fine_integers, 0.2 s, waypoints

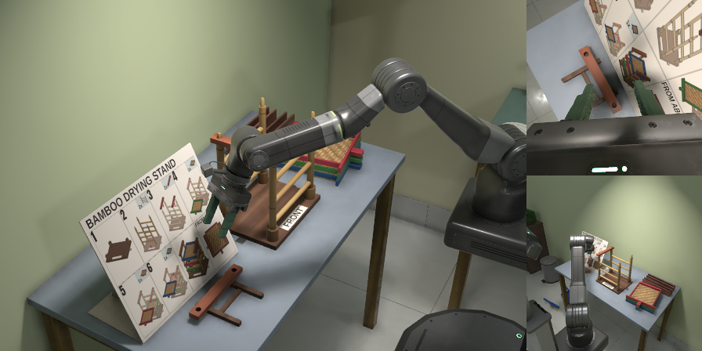R 642 538 188, 21 42 -89, 90 -44 0, 56. Base. Camera -87 1632 1253, 39 -72 -57, -88 -47 -1
64241,53804,18817,-24041,-14919,-5966,5633,0,0,0

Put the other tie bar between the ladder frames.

63230,54585,13689,-22490,-16707,-5696,5633,1,-4,0
